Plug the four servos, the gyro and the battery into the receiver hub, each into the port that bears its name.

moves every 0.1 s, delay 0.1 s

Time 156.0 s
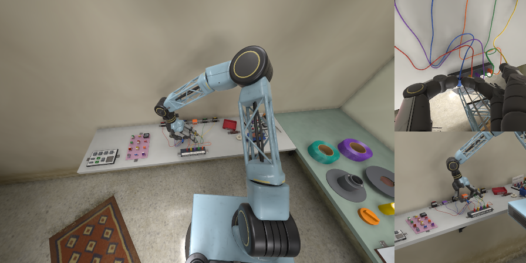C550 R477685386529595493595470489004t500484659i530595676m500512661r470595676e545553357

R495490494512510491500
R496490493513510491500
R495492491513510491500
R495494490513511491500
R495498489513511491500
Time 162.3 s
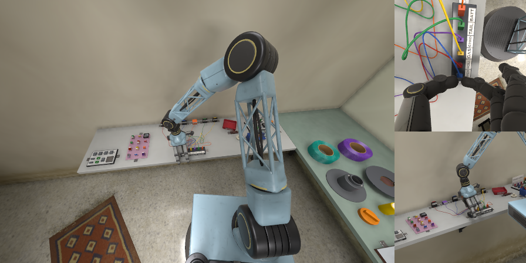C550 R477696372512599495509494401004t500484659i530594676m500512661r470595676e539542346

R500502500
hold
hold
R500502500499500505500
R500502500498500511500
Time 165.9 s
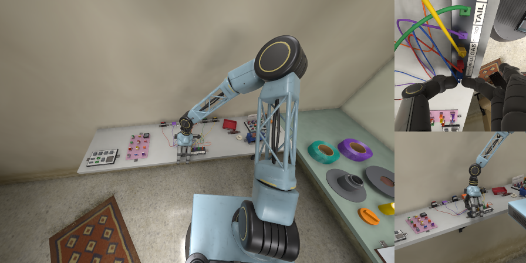C550 R476698372478597492512494401007t500483658i530595676m500513660r470596676e564546350

Rt500496501i500520489m500504501r500517491
R499498500t500496500i500518489m500502500r500516491
R496493500t500497499i500514491m500502499r500514490
R492486499500500497500t500494500i500509493m500506499r500511491
R486478498500500494500t500491501i500506495m500509500r500508493
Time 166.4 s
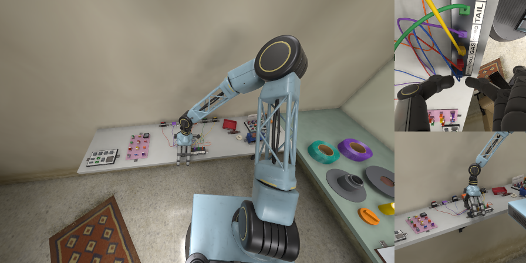C550 R475697372479597491512493401022t500475658i530620661m500521660r470617663e564546350

R481474498501499489500t500489502i500503497m500511500r500505496
R481474498502499484500t500492501
R482476498503499482500t500496500r500501499
R483479498503499481500i500505496
R486483499503499480500t500500499
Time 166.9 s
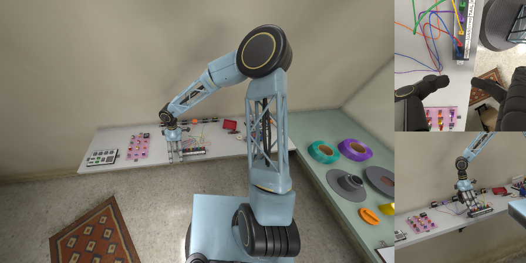C550 R466684371504600494511493401044t500465659i530621660m500533660r470624658e547539344

R489487499503499480500t500500499r500504497
R492491499502499484500
R495495500501499488500r500503497
R498498500501499493500
R499500500501500497500
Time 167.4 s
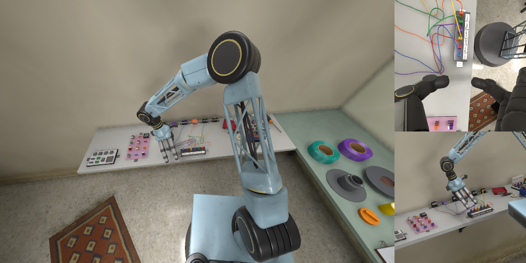C550 R462678370531595497512493401045t500465658i530625657m500533660r470625657e527541342

hold
R501500500
hold
hold
hold
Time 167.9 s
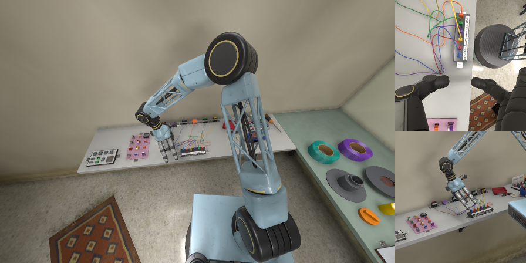C550 R462678370533595497511493401045t500465658i530625657m500533660r470625657e525541342

hold
hold
hold
hold
hold
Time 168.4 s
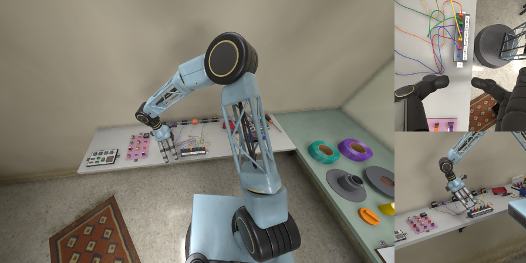C550 R462678370532595497511493401045t500465658i530625657m500533660r470625657e525541342

done
